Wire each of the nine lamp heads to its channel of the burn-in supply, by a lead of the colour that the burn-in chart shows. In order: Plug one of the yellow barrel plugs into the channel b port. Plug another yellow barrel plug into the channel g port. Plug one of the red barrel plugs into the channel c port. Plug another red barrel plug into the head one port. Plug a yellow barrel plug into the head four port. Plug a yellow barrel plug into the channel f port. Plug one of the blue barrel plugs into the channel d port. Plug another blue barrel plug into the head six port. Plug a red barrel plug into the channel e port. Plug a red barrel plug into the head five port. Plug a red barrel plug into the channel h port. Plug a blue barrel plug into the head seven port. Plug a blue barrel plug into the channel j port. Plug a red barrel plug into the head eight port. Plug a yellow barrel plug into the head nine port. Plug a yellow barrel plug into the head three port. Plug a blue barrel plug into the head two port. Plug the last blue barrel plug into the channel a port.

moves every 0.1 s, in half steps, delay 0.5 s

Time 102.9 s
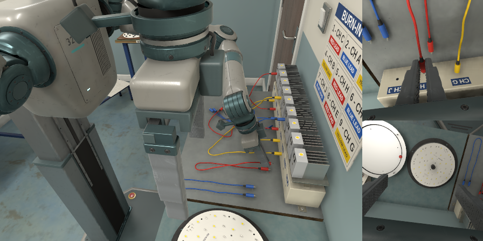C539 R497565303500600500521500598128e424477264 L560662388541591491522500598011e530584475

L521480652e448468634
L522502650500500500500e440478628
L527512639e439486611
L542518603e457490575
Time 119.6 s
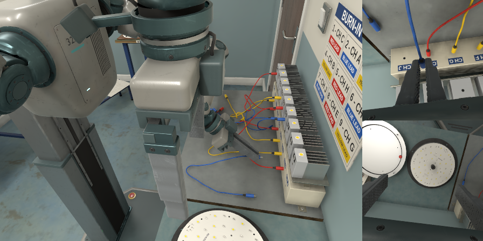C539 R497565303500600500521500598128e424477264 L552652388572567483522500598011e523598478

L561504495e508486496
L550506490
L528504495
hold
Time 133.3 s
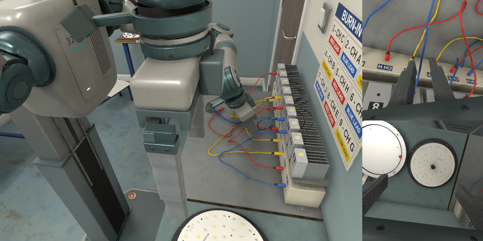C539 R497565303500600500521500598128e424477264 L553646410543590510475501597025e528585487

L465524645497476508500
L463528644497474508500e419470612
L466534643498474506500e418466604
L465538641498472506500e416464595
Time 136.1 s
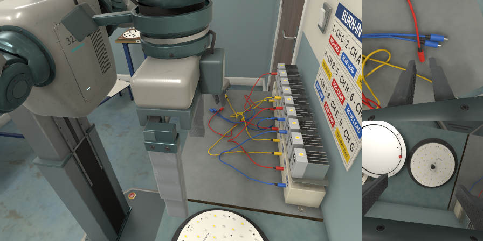C539 R497565303500600500521500598128e424476264 L534670490521595523425500566025e489576548

L497524501
hold
L499506502
hold
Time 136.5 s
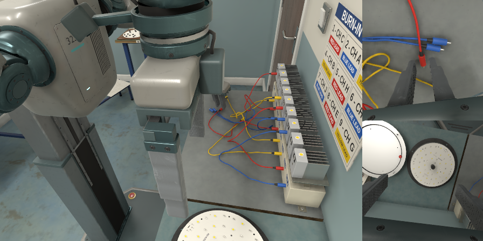C539 R497565303500600500521500598128e424476264 L535675490521595524424500565025e489579546

hold
L498498499
L498498499500500500475
hold
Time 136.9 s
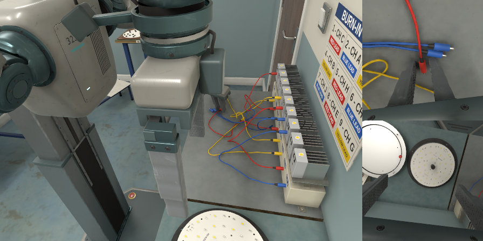C539 R497565303500600500521500598128e424476264 L534679490522594525424500565025e489581545

hold
hold
hold
hold
L498478499500506500500
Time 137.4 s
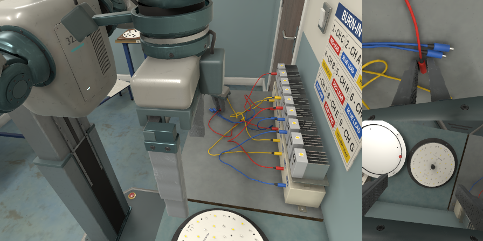C539 R497565303500600500521500598128e424476264 L534679490522594525424500565011e489581545

L498456496500512500500
L502436487500514500500
L505428472500514500500e517472500
L511420447501510498500
L514414425503508499500
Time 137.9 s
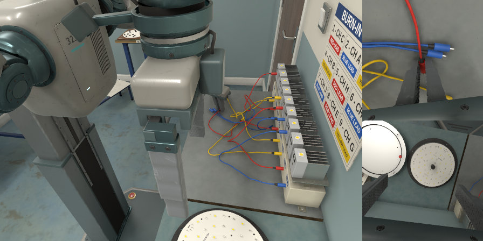C539 R497565303500600500521500598128e424476264 L535679490522595525424500565011e489581545

L518408406503506499500
L520406395504508498500
L522410389504510498500
L523416383502512497500e587502407
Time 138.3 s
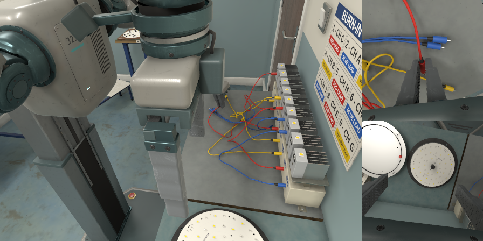C539 R497565303500600500521500598128e424476264 L535670488523595523429501570011e489578547

L525426377502516497500
L527438371502520497500
L526456365502526497500e582494382
L526472361502530497500e579482380
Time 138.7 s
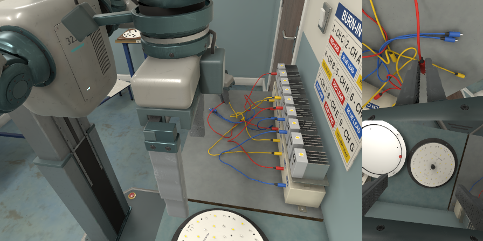C539 R497565303500600500521500598128e424476264 L538655474525594523432500574011e499577539

L527486359502536497500e568482382
L529496358501542496500e554490384
L529502358501546496500e542498391
L529502358499550494500e535498398
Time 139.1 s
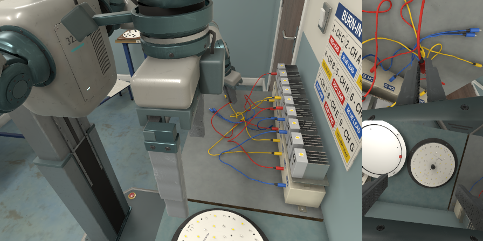C539 R497565303500600500521500598128e424476264 L543643453529593522439500579011e514578523

L529504358499554497500e529496404
L529504360498558496500e523494412
L532508374498556496500e517494425
L537508392498552496500e509504443
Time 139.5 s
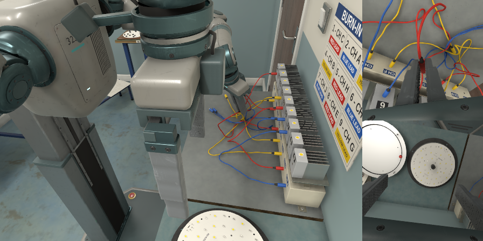C539 R497565303500600500521500598128e424476264 L548639429534592517456499590011e526576502

L548510419498544496500e504506462
L557510444497536498500
L557510469498528499500
L550506483498520499500
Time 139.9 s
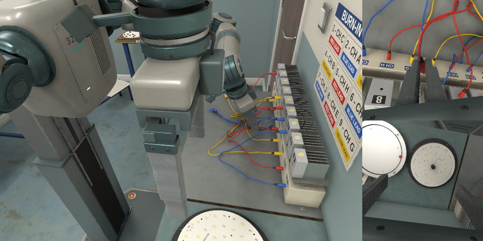C539 R497565303500600500521500598128e424476264 L553640404539592507486499599011e532575484

L532504492
hold
hold
hold
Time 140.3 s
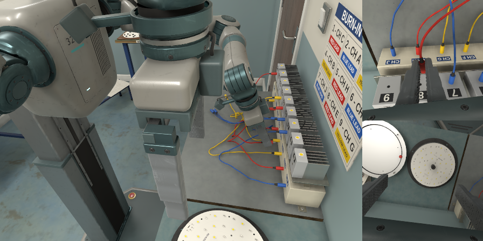C539 R497565303500600500521500598128e424476264 L561642388541591495513499599011e533575476

hold
hold
L499498504
L498498506
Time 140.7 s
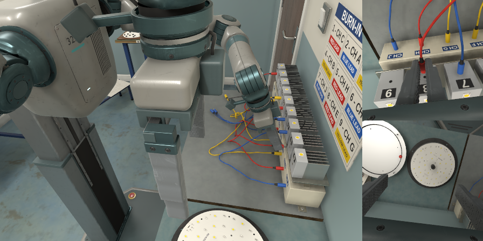C539 R497565303500600500521500598128e424476264 L568644385541591491522500598011e533575476

hold
hold
L498498503
hold
hold
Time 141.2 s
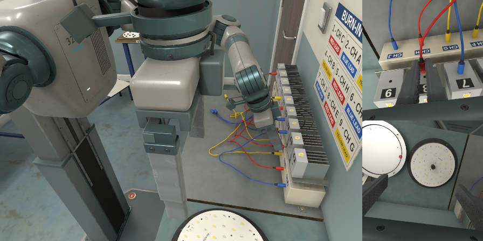C539 R497565303500600500521500598128e424476264 L568644386541591491522500598011e533575476

hold
L503498499
L507496497499500502500
L512496496
L514496497
L516498498
L514496500
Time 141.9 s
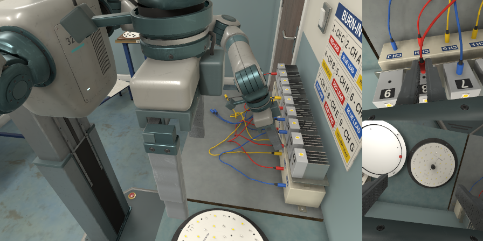C539 R497565303500600500521500598128e424476264 L568644386541591491522500598011e533575476

L516496498
L518496498
L521496497
L521496497
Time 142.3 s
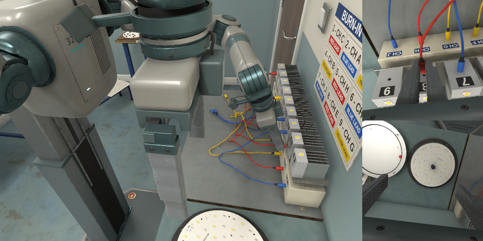C539 R497565303500600500521500598128e424476264 L569643385540591491522500598011e533575476

hold
hold
L503498502
L495498504
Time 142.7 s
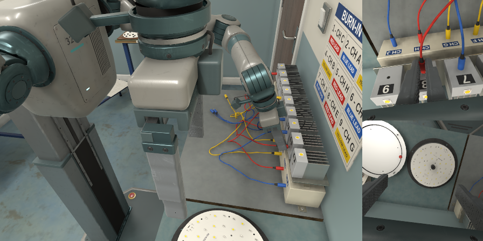C539 R497565303500600500521500598128e424476264 L571643385539592491522500598011e533574475

hold
L493498503
hold
L495498504
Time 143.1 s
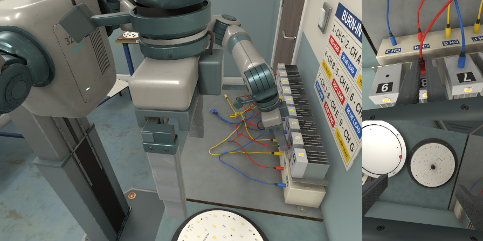C539 R497565303500600500521500598128e424476264 L572643385538592491522500598011e534574474

hold
hold
L498498503
hold
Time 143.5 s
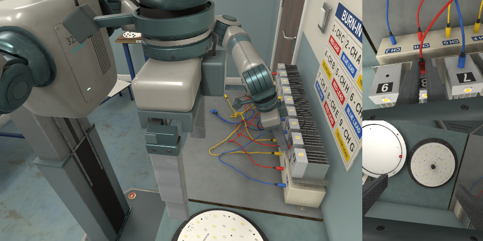C539 R498565303500600500521500598128e424476264 L572643385540591491522500598011e533575475

hold
hold
L498498503
hold
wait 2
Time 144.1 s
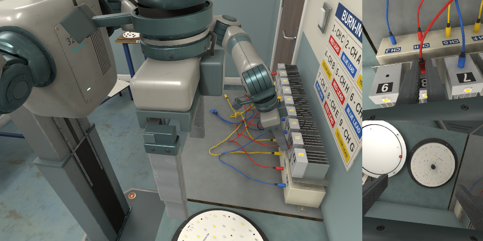C539 R497565303500600500521500598128e424476264 L572643385540591491522500598011e533575475

L498498503500500500511
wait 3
L496494502
L484478506
L468464515502496501500
L454464532502488504500
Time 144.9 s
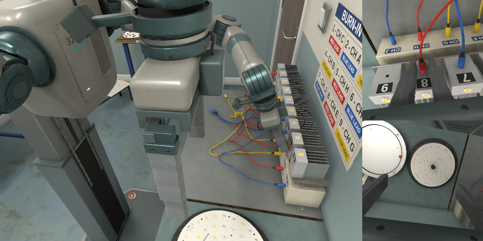C539 R497565303500600500521500598128e424476264 L572644385540591491522500598022e533575475

L445480552501478506497
L439508580500464510500
L435532603500452514500e480530554
L431548617500444517500e475534565
L429554623500440517500
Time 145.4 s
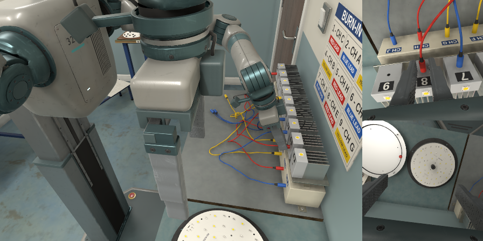C539 R497565303500600500521500598128e424476264 L570641385540591491521500598022e534574476

L425556626498440518500
L425558626498440518500
L426556624496440517500
L431556617494442516500e445532593
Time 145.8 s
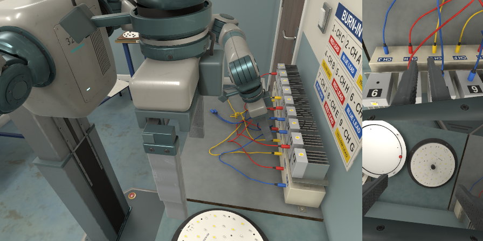C539 R497565303500600500521500598128e424476264 L560641397537593498503501600019e532576483

L441558598494446513500e449526579
L456560572496454509500
L474558543498464506500
L487548520499474502500
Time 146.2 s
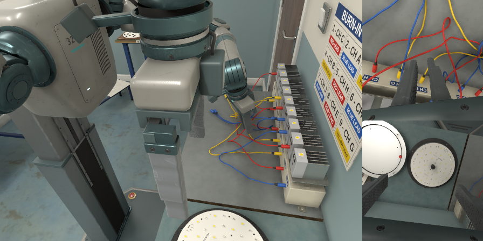C539 R497565303500600500521500598128e424477264 L548650418526596508469501595019e525583497

L496530507
hold
hold
hold
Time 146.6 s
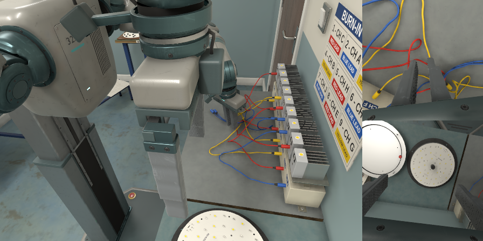C539 R497565303500600500521500598128e424477264 L538660435515598511440500580019e516588511

hold
hold
hold
L498498499
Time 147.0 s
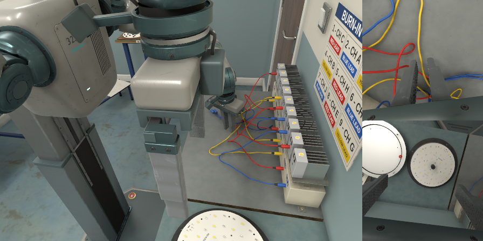C539 R497565303500600500521500598128e424476264 L536667437513598512431500573019e514592512

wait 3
L503516499499500502497
L504532498499500502497
L503542499
L500538500
L500534500
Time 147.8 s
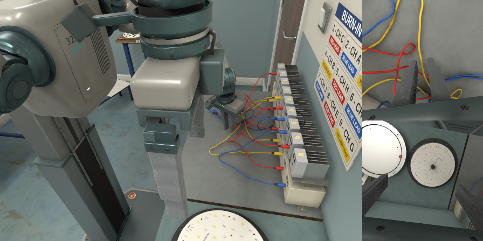C539 R497565303500600500521500598128e424476264 L536667437513598512431500573019e514592512

L500528500
L499518502
hold
hold
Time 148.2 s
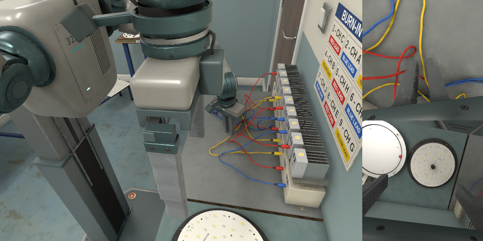C539 R497565303500600500521500598128e424476264 L537672437512599512431499573016e513594511

hold
L499500502498502499484
hold
hold
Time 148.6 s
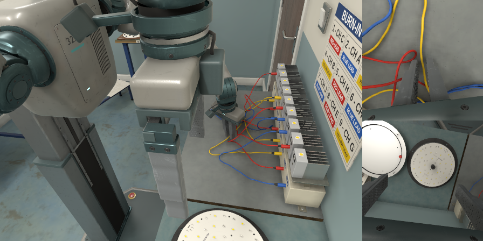C539 R497565303500600500521500598128e424476264 L537677437512599512431499573016e512596511

hold
hold
hold
L482496490501504498500
L467496480501510498500
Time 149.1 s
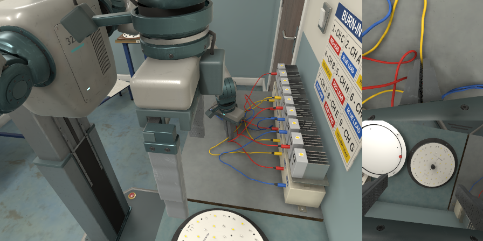C539 R497565303500600500521500598128e424476264 L537677437512599511432500573003e512596511

L453496473501514498500e505508482
L449496475500518500500e506504484
L444498479500520500500
L439500483502524501500
L437500489502524501500
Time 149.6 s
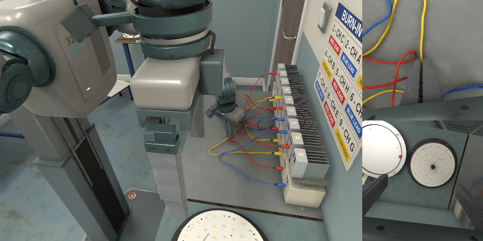C539 R497565303500600500521500598128e424476264 L537677437512599511432500573003e512596511

L436500491499526502500
L442500492499524502500
L450500495500520500500
L468498498500512500500
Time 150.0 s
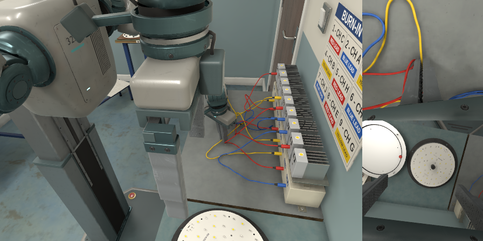C539 R497565303500600500521500598128e424476264 L529676432514598510440500580003e512598509

hold
L493498500
hold
hold
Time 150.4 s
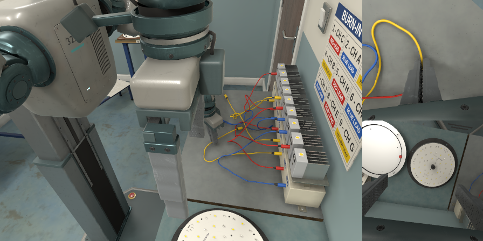C539 R497565303500600500521500598128e424476264 L518677430515598508452500588003e511600509

hold
hold
hold
hold
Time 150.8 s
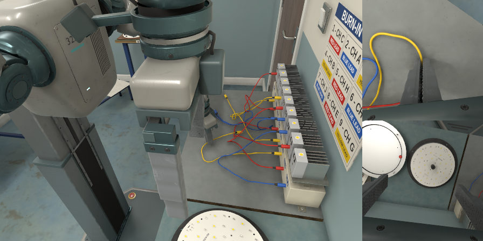C539 R497565303500600500521500598128e424476264 L514677430516598508457500590003e510601508

L479496503500506500500
L460494502500510500500
L443496502500514500500e494506501
L436498502500514500500e494510498
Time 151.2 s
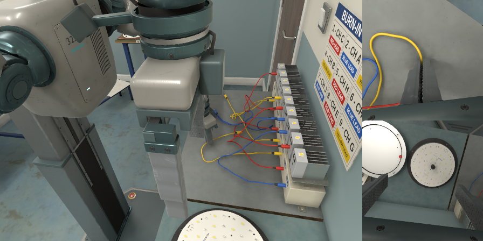C539 R497565303500600500521500598128e424476264 L514677430516598508457500590003e510601508

L433504503500514500500
L436510502500512500500
L445514504499512502500
L457514503499510502500
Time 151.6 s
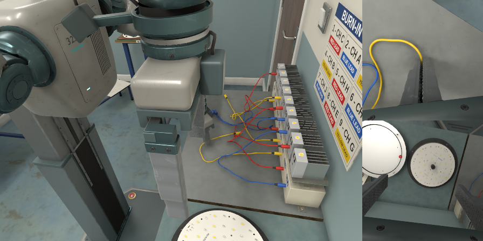C539 R497565303500600500521500598128e424476264 L511676430516598507460500592003e510601509

L472510503
L484504502500502500527
hold
hold
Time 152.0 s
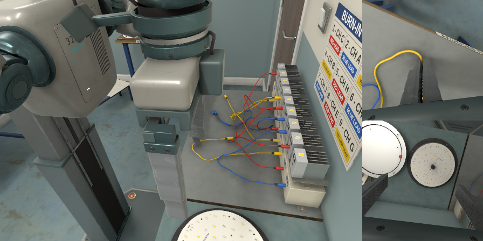C539 R497565303500600500521500598128e424476264 L500677430517598506468500595003e508604508

hold
L499496502500500500525
L499478502
L499456502e518482495
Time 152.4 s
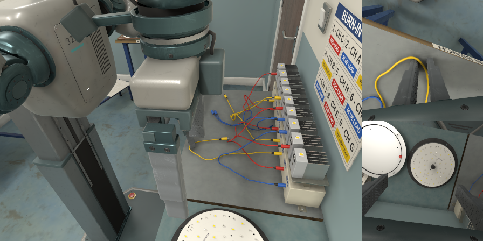C539 R497565303500600500521500598128e424476264 L495679430516599505471500596030e506606508

L499446502
L499450502
L499468502
hold
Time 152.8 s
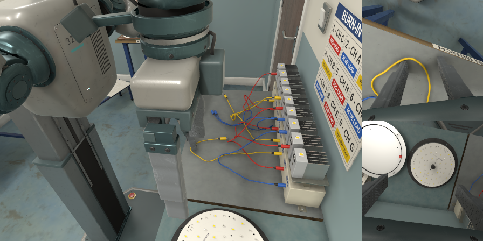C539 R497565303500600500521500598128e424476264 L495679430516599505471500596055e506606508

hold
hold
hold
L508478503501502498470
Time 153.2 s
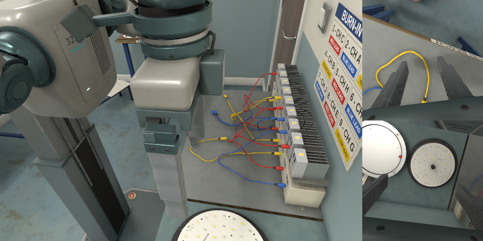C539 R497565303500600500521500598128e424477264 L495671430516599505471500596055e508604508

L523458506502506494500
L557442512503516488500
L591444518505524479500e530434523
L625462526505530472500e522426539
L638486528504534469500e509432547
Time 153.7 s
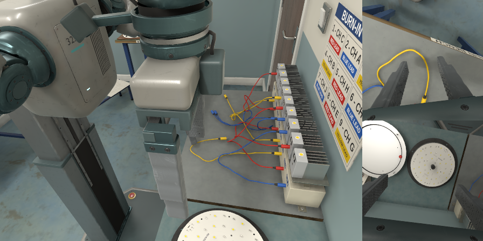C539 R497565303500600500521500598128e424477264 L495669430516599505471500596055e509603508

L625516526505532472500e496454548
L600536519503528478500
L563546511500520486500
L530548506498512492500
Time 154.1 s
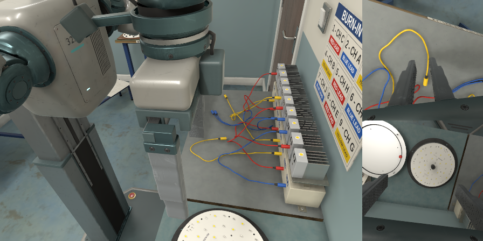C539 R497565303500600500521500598128e424477264 L506661432525597505480500598025e512597509

L508534503
L499516502499504497500
L497504501
hold
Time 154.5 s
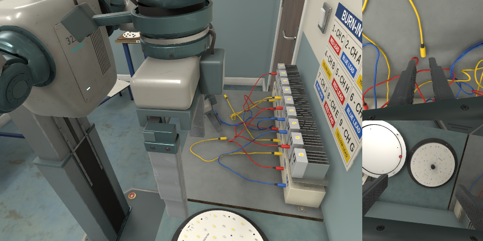C539 R497565303500600500521500598128e424476264 L527664436540592501498499600025e513588517

hold
hold
L499516502499498502500
L499532502
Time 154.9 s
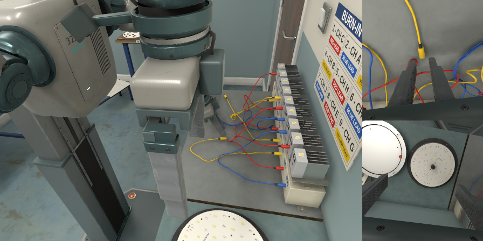C539 R497565303500600500521500598128e424476264 L529669436542591499502500600025e511589519

L499542502
L499542502e497514493
L497534501e499510494
L500526500
hold
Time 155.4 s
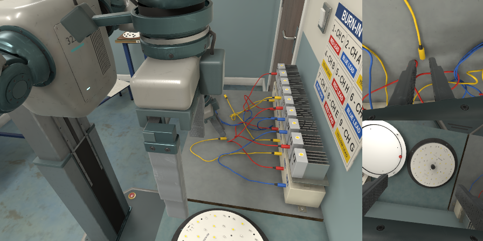C539 R497565303500600500521500598128e424476264 L529671436542591499502500600025e511590519

hold
hold
L497498501500500500475
hold
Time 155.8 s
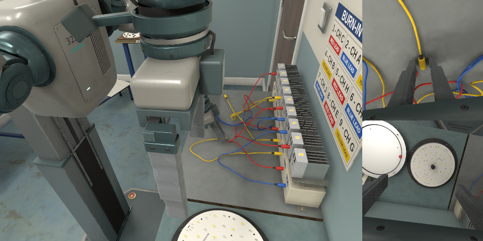C539 R497565303500600500521500598128e424476264 L529677436542591499502500600025e510592518

hold
L499500502
hold
hold
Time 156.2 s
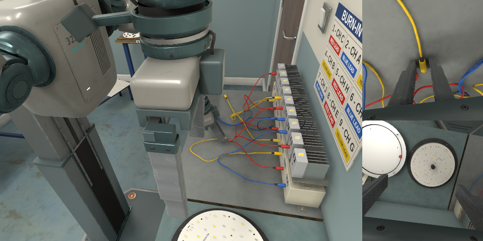C539 R497565303500600500521500598128e424476264 L529679436542591499502500600025e509593518

L499478502500502500500
L499456497
L503434488500504500500
L508424474500504500500
L515414452500504500500e543466461
L523404431500506500500e556462439
L529400411500506500500e564462420
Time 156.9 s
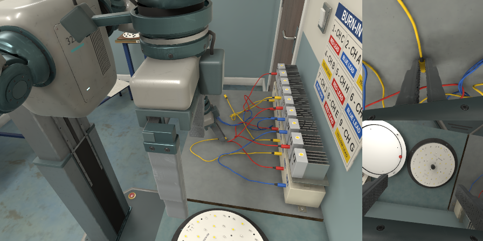C539 R497565303500600500521500598128e424476264 L529678436541591499502500600011e509593518

L534402400500508500500e564462405
L537416388500508500500e562466394
L541432378500508500500e556472385
L542456369500508500500e547482377
